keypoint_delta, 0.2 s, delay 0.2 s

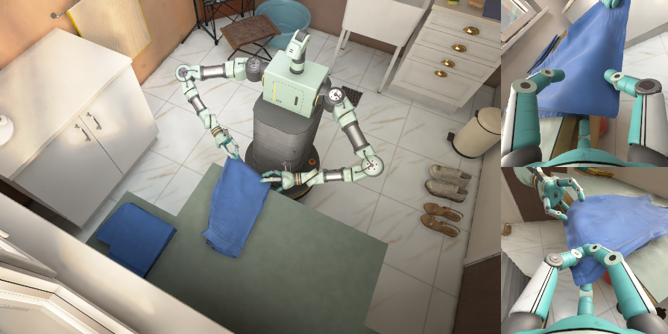R -74 1368 832, 58 27 -77, -80 36 -48, 0, tips 0 -5 147, 8 -1 147, -7 8 148. L 73 1389 700, -98 21 1, 5 19 98, 68, tips 0 42 146, 37 -21 147, -36 -21 146. Base. Camera 2183, 0 87 49, 100 0 0

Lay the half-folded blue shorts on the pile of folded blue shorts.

R500500501538483522463516477t500529478i462483464m537474463 L502490512500492492503516517t500495500i494503499m505503500 B500500500
